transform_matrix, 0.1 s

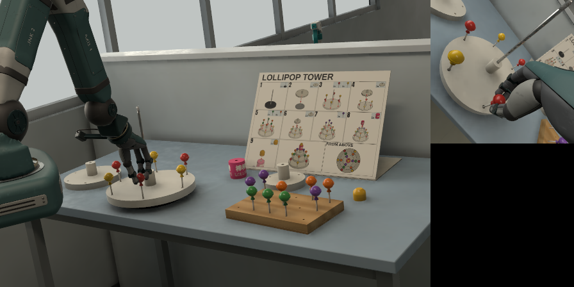R 378 270 99, 3 -3 -100, 74 67 0, 17, tips 15 31 125, 21 63 125, 4 63 125. Base. Camera 30 -1349 598, 32 91 -26, 92 -36 -13
matrix: -0.670 0.742 0.031 0.378 0.741 0.670 -0.033 0.270 -0.046 0.001 -0.999 0.099; gripper: 0.017; thumb: 0.015 0.031 0.125; index: 0.021 0.063 0.125; middle: 0.004 0.063 0.125
base: 0.000 0.000 0.000

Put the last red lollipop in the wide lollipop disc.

matrix: -0.670 0.742 0.032 0.378 0.741 0.670 -0.033 0.269 -0.046 0.002 -0.999 0.095; gripper: 0.002; thumb: 0.016 0.040 0.123; index: 0.020 0.057 0.124; middle: 0.005 0.061 0.124
